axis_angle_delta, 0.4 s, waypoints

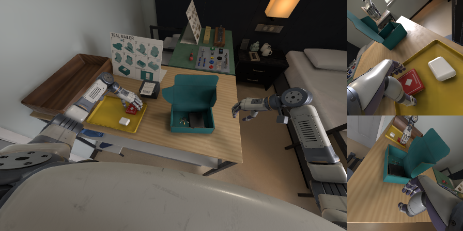R 498 -257 1028, -1 0 -100, 34 94 0, 31, tips 15 24 124, 21 70 125, 4 70 126, -12 70 122, -27 72 109. L 523 377 911, 0 0 -100, 2 100 0, 87, tips 15 4 125, 21 -98 125, 4 -98 125, -12 -99 122, -28 -97 106. Base. Head 11 57. Camera 118 14 1542, 53 11 -84, 20 -98 0

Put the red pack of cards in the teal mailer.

right position: 0.0 0.0 0.0; gripper: 3.1; thumb: 0.0 0.0 0.0; middle: 0.0 -0.1 -0.1; ring: 0.0 0.0 0.0; little: 0.0 0.0 0.0
left position: 0.0 0.0 -1.1; rotation: 0.46 -0.88 -0.10 0.1; gripper: 8.7; thumb: 0.0 -0.1 0.0; index: 0.0 0.0 0.0; ring: 0.0 0.0 0.0; little: 0.0 -0.2 -0.1
base: 0.0 0.0 0.0
